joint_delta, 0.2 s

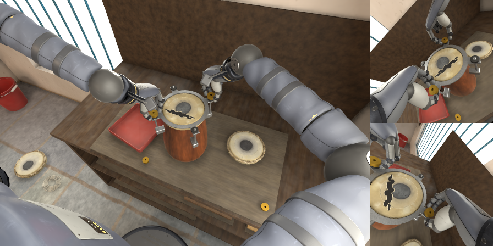R joints 90 33 -90 85 93 -53 -5, 613 -64 294, 0 -1 -100, 57 83 0, 26, tips 14 26 125, 23 67 125, 6 66 126, -10 43 56, -22 42 51. L joints 120 30 -122 127 61 -64 101, 466 78 295, 0 1 -100, -100 8 0, 26, tips 15 -26 124, 24 -67 125, 6 -66 125, -10 -43 56, -22 -42 51. Torso joints 750. Base. Camera 143 -209 789, 53 29 -80, 43 -90 -4

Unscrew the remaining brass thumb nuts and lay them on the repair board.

R536502450570334499841500t500500500i500500500m500501500r500500501l501499500 L507561475497495647280501t500500500i500500500m500499500r500501501l500501501 B500500500
